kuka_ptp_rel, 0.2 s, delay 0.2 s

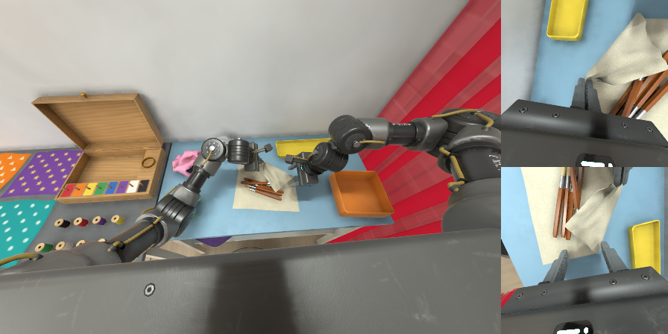R joints 74 45 -95 128 -65 -31 73, 434 -201 111, 25 25 -93, 97 -2 26, 60. L joints 32 -5 -34 84 -62 -67 5, 545 -82 75, 38 -41 -83, -90 2 -43, 2. Torso joints 766. Base. Head -5 57. Camera 120 -6 688, 54 -5 -84, -9 -100 0

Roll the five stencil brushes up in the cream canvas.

R: PTP_REL {A1 -1.46, A2 -3.73, A3 -1.26, A4 1.01, A5 -1.27, A6 -4.68, A7 5.35}
R: GRIP(56.2)
L: PTP_REL {A1 0.58, A2 -0.56, A3 1.42, A4 -1.73, A5 -1.80, A6 0.50, A7 0.33}
L: GRIP(3.1)
